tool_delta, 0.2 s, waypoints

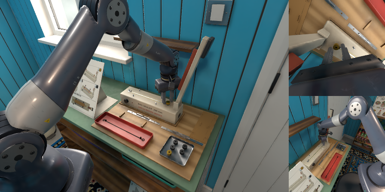R 84 497 637, 0 100 0, -94 0 -34, 29. Base. Camera 600, -3 59 81, 100 6 0

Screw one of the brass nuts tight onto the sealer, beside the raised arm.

R501503500500500447497 B500500500
